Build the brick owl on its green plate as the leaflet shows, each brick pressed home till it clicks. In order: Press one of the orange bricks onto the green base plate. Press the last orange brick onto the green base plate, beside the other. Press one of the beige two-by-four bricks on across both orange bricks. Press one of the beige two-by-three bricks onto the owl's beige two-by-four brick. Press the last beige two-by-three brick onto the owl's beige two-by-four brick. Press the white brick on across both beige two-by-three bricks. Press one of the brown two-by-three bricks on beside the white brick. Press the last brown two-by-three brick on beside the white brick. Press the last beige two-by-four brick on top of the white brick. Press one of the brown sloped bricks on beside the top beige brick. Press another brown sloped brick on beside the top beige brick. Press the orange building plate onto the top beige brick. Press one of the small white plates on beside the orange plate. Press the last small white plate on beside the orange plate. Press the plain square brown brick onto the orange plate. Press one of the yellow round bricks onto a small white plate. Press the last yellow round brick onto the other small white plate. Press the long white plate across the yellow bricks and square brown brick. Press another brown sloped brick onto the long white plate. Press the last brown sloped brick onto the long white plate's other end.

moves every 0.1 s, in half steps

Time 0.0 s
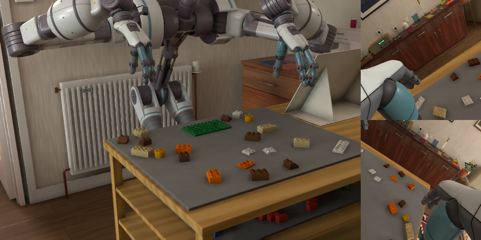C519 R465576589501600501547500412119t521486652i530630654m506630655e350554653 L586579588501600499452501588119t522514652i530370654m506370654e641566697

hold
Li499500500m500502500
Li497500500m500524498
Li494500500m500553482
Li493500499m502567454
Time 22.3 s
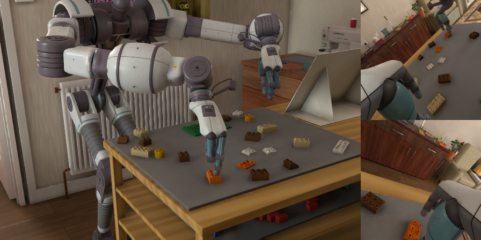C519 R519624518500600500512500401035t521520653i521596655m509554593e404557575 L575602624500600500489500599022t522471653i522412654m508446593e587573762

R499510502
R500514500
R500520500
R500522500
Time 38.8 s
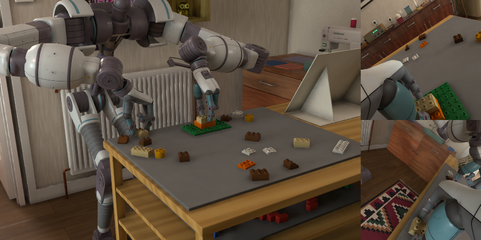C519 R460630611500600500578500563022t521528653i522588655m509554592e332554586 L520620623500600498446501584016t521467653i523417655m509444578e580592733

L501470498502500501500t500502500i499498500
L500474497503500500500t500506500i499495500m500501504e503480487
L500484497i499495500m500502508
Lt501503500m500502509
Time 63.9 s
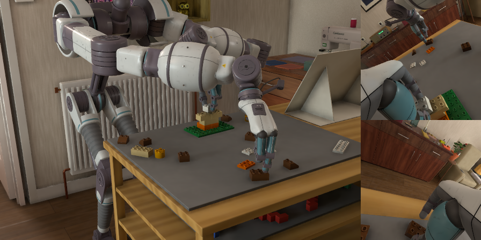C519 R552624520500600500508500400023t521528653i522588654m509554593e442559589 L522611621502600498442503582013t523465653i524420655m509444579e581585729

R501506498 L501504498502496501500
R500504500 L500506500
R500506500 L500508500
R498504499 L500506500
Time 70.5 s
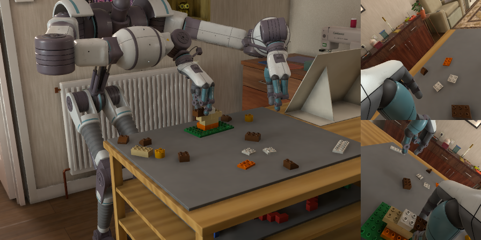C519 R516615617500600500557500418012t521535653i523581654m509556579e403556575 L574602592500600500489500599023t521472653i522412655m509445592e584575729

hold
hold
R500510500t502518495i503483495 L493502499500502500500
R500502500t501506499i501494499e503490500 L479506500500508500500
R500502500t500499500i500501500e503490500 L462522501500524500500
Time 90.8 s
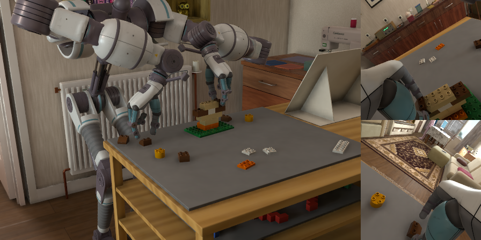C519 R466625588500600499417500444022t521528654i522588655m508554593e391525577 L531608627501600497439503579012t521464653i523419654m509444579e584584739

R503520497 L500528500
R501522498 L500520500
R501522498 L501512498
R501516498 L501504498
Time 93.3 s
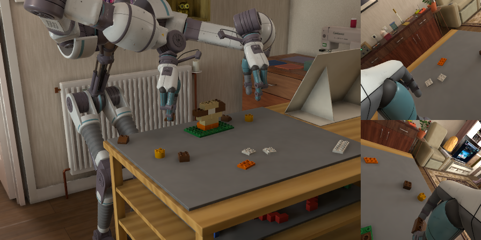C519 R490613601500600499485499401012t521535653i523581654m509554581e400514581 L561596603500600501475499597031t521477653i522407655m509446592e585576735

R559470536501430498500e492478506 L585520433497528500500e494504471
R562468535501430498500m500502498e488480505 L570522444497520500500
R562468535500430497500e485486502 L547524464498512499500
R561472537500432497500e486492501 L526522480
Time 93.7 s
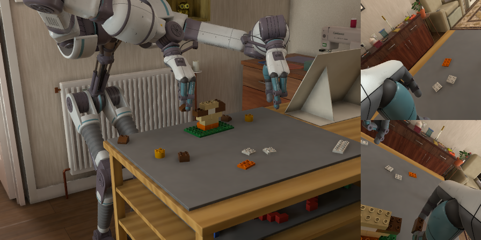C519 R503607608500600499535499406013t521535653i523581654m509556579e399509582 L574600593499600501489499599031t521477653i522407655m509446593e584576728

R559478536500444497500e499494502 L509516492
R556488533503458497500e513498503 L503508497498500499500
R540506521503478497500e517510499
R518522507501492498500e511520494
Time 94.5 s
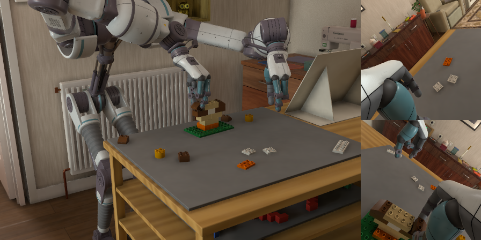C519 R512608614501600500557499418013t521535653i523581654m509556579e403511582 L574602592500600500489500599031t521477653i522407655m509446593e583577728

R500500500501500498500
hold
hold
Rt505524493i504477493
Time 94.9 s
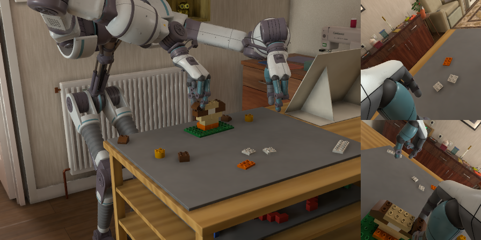C519 R512608614501600500557500418013t521535653i523581654m509556579e402511582 L574602592500600500489500599031t521477653i522407655m509446593e583577728

hold
Lt500501500i500498500
Lt500508502i499489502
Lt500521502i499477501
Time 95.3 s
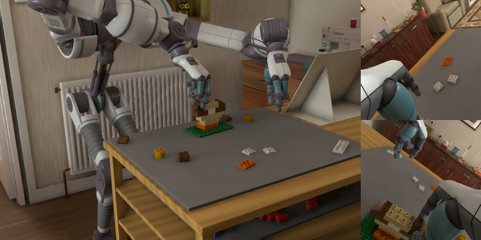C519 R512608614501600500557500418013t523535653i524581655m509556579e402511582 L574602592500600500489500599034t521479654i522404655m509446593e583577728

Lt500531499i500473499
Lt500527497i501475496
Lt500518497
hold
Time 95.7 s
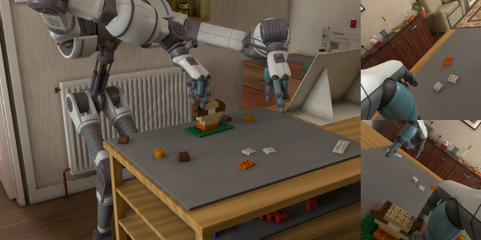C519 R512608614501600500557500418013t523535653i524581655m509556579e402511582 L574602592500600500489500599084t521513652i522372653m509446593e583577728

hold
hold
hold
hold
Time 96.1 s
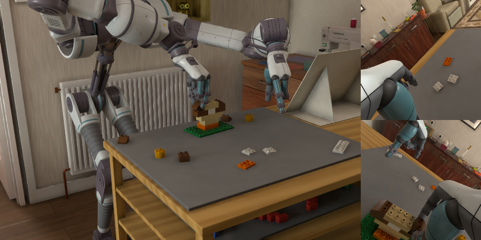C519 R512608614501600500557500418013t523535653i524581655m509556579e402511582 L574602592500600500489500599085t521514652i522371653m509446593e583577728

hold
R503502500499500502500 Lt500494502i500508502
R504502501 Lt500491502i500512502
R505504504 Lt500488501i500514501
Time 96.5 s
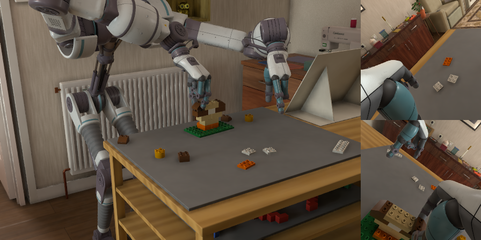C519 R513608614501600500557500418013t523535653i524581655m509556579e403511582 L574602592500600500489500599077t521509653i522377654m509446593e583577728

R503504503499502502500 Lt500488500i499512500
R502504501 Lt500490499i499510500
R502504501 Lt500491500i500510500
R500506500 Lt500490500i501511494
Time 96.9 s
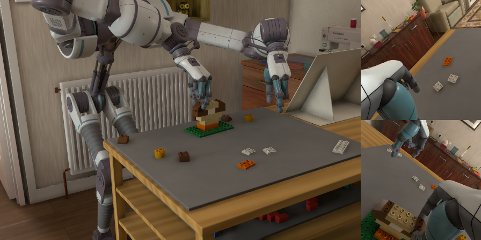C519 R513609615500600499557499418013t523535653i524581655m509556579e405511582 L574602592500600500489500599056t521496653i521392654m509446593e583577728

R500508500 Lt500491497i502511488
R500512500 Lt501489490i502510483
R500516500 Lt502489485i501503492
R498522499 Lt502491487i500501498
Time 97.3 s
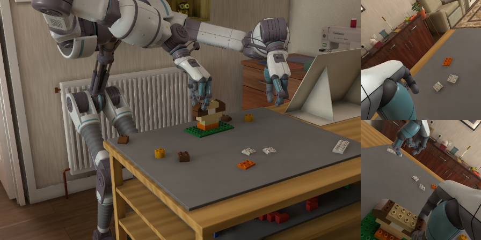C519 R513610615500600499557499418013t522535653i524581655m509556579e405512582 L574602592500600500489500599034t523480642i523405639m509446593e583577728

R500524497e503506497 Lt500495500i501505496m500500499
R498522499t501524493i503476492 Lt500500499i501501497m499500500
R500520500 Lt500498498i500501500
R501514498 Lt501492494i500504502m500500497
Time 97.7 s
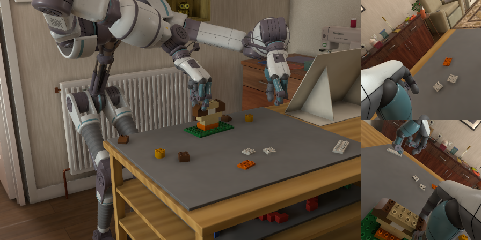C519 R513611615500600499557499418013t521535653i523581654m509556578e406512582 L574602592500600500489500599030t523476639i524407638m508446593e583577728

R498506499 Lt501486494i501512499m501501496
R498504499 Li502512497
Lt501494498i501507498m500500496
Lt500509498i499491498m500499504
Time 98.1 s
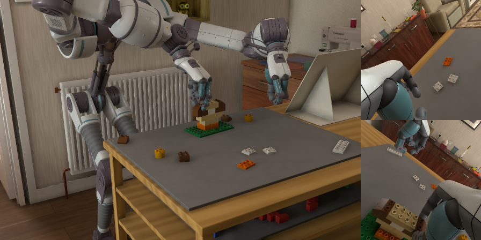C519 R513610615500600499557499418013t521535653i523581655m509556578e405512582 L574602592500600500489500599011t524464634i526419636m509446588e583577728

Lt500513500i499488500
Lt499511501
Li499496501
Rt502516496i503484496 L498500496
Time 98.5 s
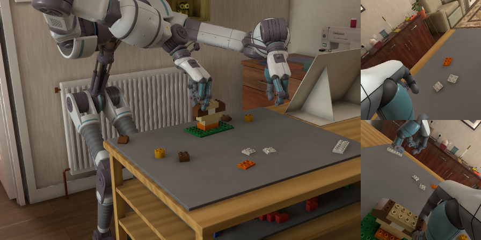C519 R513610615500600499557499418013t521535653i523581655m509556578e405512582 L574602592500600500489500599030t524476635i524407636m509445593e583577728

R498502499t500504499i500496499 L493498486500502500500t500501500
Rt500499500i500501500 L484498470500506500500
R500500500 L471510445500518500500
Rt500499500 L459524428500530500500
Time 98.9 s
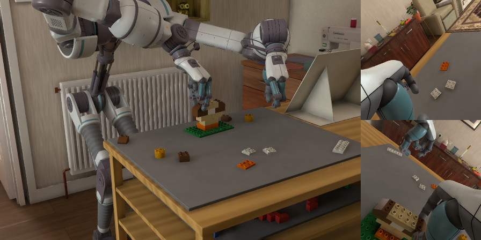C519 R513610615500600499557499418016t521533653i523583655m509556578e405512582 L570603584500600500498500600030t524477635i524407637m509445593e582578722

R501496498i500500499 L452534418500540500500
R498488499t500497500i499503500 L452538416498544499500
R500474500t500495500i499506500m500499505 L452538416497546500500e457508409
R497460492m500498509e478474504 L453538417497546500500
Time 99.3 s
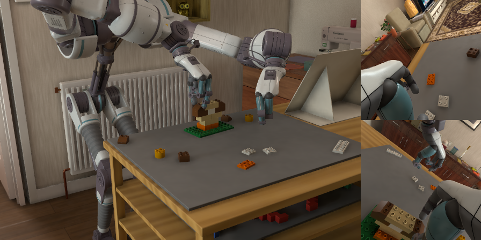C519 R513607614500600499557499418021t521530653i522587655m509555581e404511582 L560611567500600500530500595030t524477635i524407637m509445593e573580703

R489448461500504500500i500502500m500499510e458474503 L453536417498544499500
R479448426500508500500m500500509e436484497 L452538415498544499500
R470466397501512498500m500500503e426496494 L452540415498546499500
R466488380501516498500m500500503e430508492 L453542420498542499500
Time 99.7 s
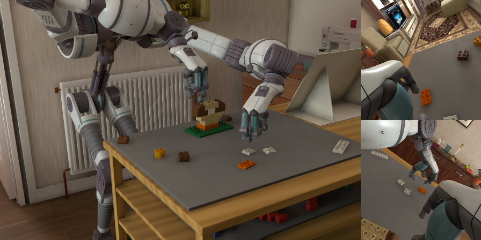C519 R509598598500600499551499414023t521528653i522588655m509554590e393507582 L550619549499600500559500580030t524477635i524407637m509445593e559579681

R464500373500518500500m500500502e436514492 L460542431498532499500
R466500375500518500500e446520492 L472540447498522499500
R467498376500518500500e450518494 L487532470
R467500376500518500500m500500501e457518495 L495524488
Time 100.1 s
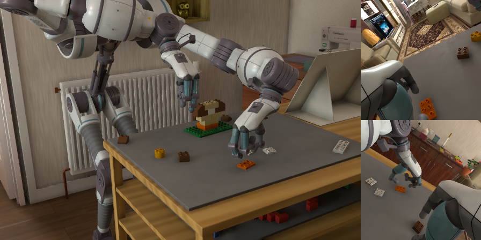C519 R501598571500600500539500408023t521528653i522588655m509554592e381510581 L544627540499600500570500572030t524477635i524407637m509445593e543577665

R467500376498518499500e463524494 L500512497500500497500
R468502382498516499500e462544488
R470510394499512502500e471546488 L500500500500500500500
R476514415499508502500
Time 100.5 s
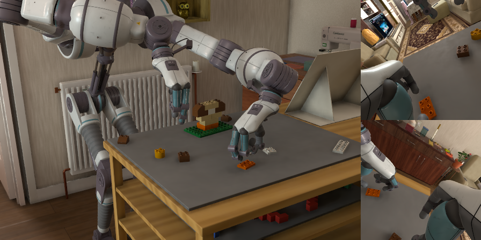C519 R495599548499600501530501405023t521528653i522588655m509554593e373518579 L544628539500600500570500571030t524477635i524407637m509445593e543577664

R486516448498504499500
R495514475498502499500
R497510492
hold
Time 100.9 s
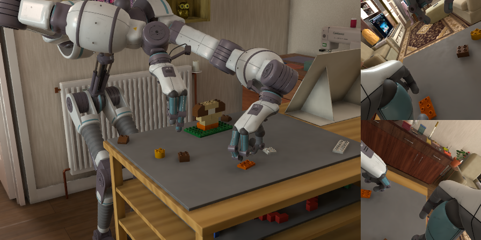C519 R493602542500600500528500404023t521528653i522588655m509554593e372521578 L544628539500600500570500572030t524477635i524407637m509445593e543577664

hold
R502500501 L497508503
L495516506500502500500
L495524506
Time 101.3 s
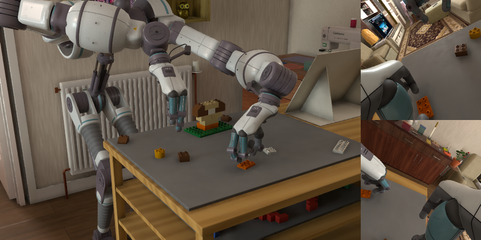C519 R493602542500600500528500404023t521528653i522588655m509554593e372521578 L543630540500600500570500571030t524477635i524407637m509445593e543578665

L497522503
L499520502
L500514500
L500512500
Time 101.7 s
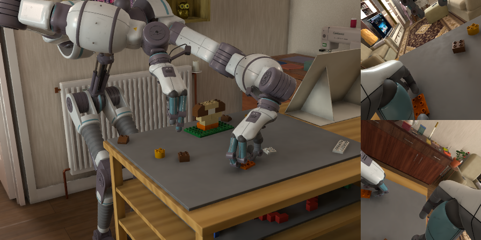C519 R493602542500600500528500404023t521528653i522588655m509554593e372521578 L543634540500600500571500571030t524477635i524407637m509445593e543581666

L500510500
L500506500
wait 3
L500502500t500496499i500503499
L501502498t500495499i501504499
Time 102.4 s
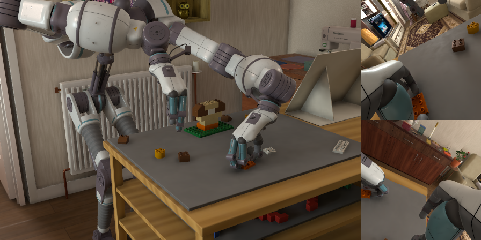C519 R493602543500600500528500404023t521528653i522588655m509554593e372521578 L543635540500600500570500571030t524477635i524407637m509445593e543581665

hold
Li500503499
Lt500503501
L500496500t501500500i500504498m500500498
L500484500m500500497
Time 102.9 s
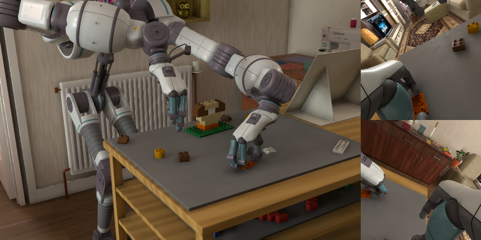C519 R493602543500600500528500404023t521528653i522588655m509554593e372521578 L543634540500600500571500571025t524474634i525412635m509445593e542581665

L499466504500498500500t501496498i501505499m500500496
L494442519500490500500t500496498
L489428540500482500500t500495498i501506499m500500497
L484436561500470500500i501507498e586510590
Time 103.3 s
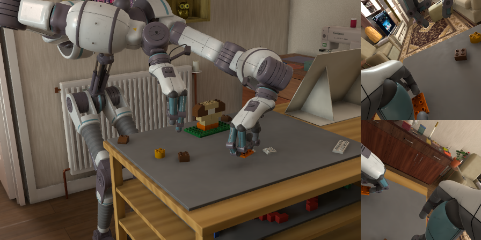C519 R493602542500600500528500404023t521528653i522588655m509554593e372521578 L542624544501600500565500576024t525474634i525412635m509445589e550581672

L481454574500462503500t500494498i501508498m500500497
L475468584500456503500
L472476590500452503500
L471478594500450503500t499493498i501510497m500500499
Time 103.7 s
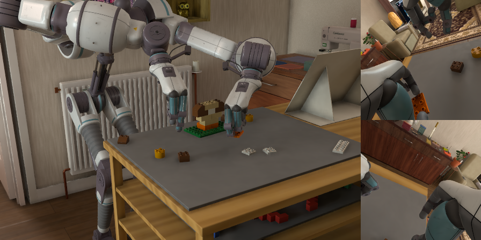C519 R493602543500600500529500404023t521528653i522588655m509554593e372521578 L538615561501600499539500592024t525473634i525412636m509445586e567584694

L471478594502450504500
L472474593502450504500t500491497i502511496m500500498e541496578
L472476593503450503500
L472476593502450501500
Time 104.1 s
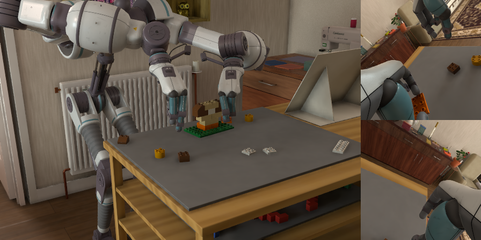C519 R493602543500600500529500404023t521528653i522588655m509554593e372521578 L532610581500600499502501600024t524474634i525412636m509445584e576584711

L471478594502450501500t500490497i502512495m500500498
L472476593504450501500
L474476591504450501500t500488496i501513494
L472476593504452501500e510490519
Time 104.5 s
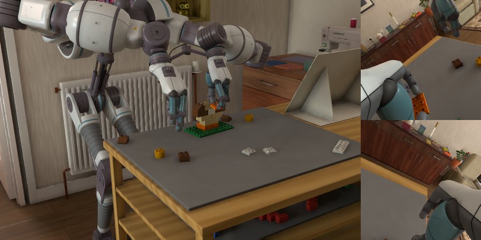C519 R493602543500600500529500404023t521528653i522588655m509554593e372521578 L527605600499600498466502594024t524474634i525413636m509445582e579585720

L474478594504452501500t500487496i502514495m500500499e508492515
L475486590503462500500e505494512
L477498581504476498500t501486495i503515494m500499498e504500517
L485512553506488500500e504504514
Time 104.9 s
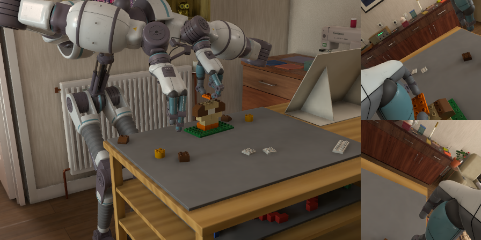C519 R493602543500600500529500404023t521528653i522588655m509554593e372521578 L522602617499600496443503582024t524474634i525413636m509445582e581584725

L494522522t501485495i503516493m500499498
L497522503
L500512497
hold
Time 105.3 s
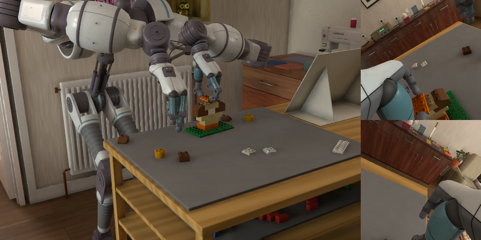C519 R493602542500600500528500404023t521528653i522588655m509554593e372521578 L521606622499600498441501580025t524474634i526413636m509444579e581585726

hold
hold
hold
L500500500500498500500
